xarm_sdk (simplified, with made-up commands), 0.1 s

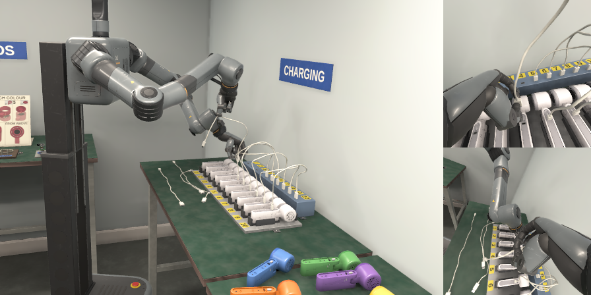R 524 -25 331, -18 -3 -98, 9 99 -5, 0, tips 17 39 108, 24 50 109, 6 45 63, -14 43 56. L 609 94 123, 21 -36 -91, -83 -55 3, 0, tips 16 -34 108, 24 -53 109, 6 -44 64, -13 -42 57. Base. Camera 601 -1619 627, -4 97 -25, 100 5 5
right.set_servo_cartesian([524.0, -25.4, 331.2, -177.1, -10.1, 174.2])
right.set_gripper_position(0)
right.move_thumb(17.3, 38.6, 108.3)
right.move_index(24.2, 50.1, 109.5)
right.move_middle(5.6, 45.2, 63.4)
right.move_ring(-13.6, 42.8, 56.2)
left.set_servo_cartesian([609.0, 94.0, 123.1, 178.1, -24.7, -55.6])
left.set_gripper_position(0)
left.move_thumb(16.3, -34.3, 107.6)
left.move_index(24.4, -52.7, 109.1)
left.move_middle(5.6, -44.0, 64.2)
left.move_ring(-13.5, -41.8, 56.8)
base.move(0.0, 0.0, 0.0)

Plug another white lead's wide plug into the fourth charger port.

right.set_servo_cartesian([561.5, -11.4, 321.9, -177.9, -7.1, 172.3])
right.set_gripper_position(4)
right.move_thumb(20.2, 55.8, 98.1)
right.move_index(23.2, 34.4, 97.4)
right.move_middle(5.6, 45.2, 63.3)
right.move_ring(-13.4, 42.0, 57.0)
left.set_servo_cartesian([659.8, 106.4, 118.9, 178.1, -24.7, -54.6])
left.move_thumb(19.7, -49.7, 99.9)
left.move_index(23.5, -37.9, 98.7)
left.move_middle(5.6, -44.8, 62.9)
left.move_ring(-13.4, -42.5, 56.2)
